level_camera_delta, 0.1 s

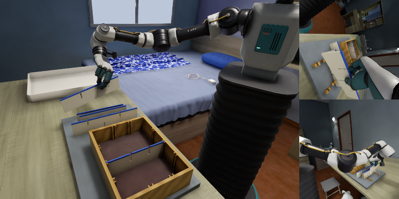R -207 346 733, -31 85 -43, 75 -6 -66, 0, tips 15 40 124, 24 53 125, 5 54 125, -10 42 56, -22 42 51. Base. Camera 512, 2 48 87, 100 -5 0

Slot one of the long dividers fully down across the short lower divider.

R500497500t501515494i499492497m500492496r500500501l500500500 B500500500
